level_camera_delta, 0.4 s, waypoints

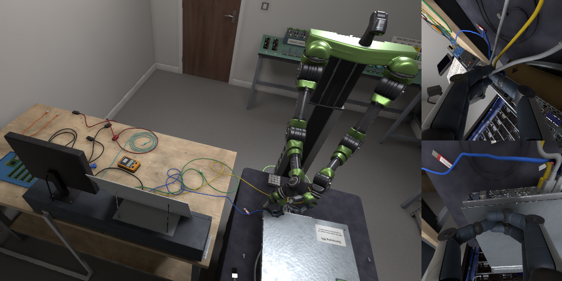R 427 1173 641, -4 96 -26, 98 -1 -19, 0, tips 0 -2 126, 12 1 126, -12 2 129. L 545 1192 698, -88 41 -24, 45 56 -70, 0, tips 0 6 145, 12 -5 146, -12 -4 146. Base. Camera 2107, 6 70 71, 100 -8 0

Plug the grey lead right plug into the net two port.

R501507503500500500500t500505497i500497501m500496497 L499500492500500500500t500480488i500516492m500518492 B500500500
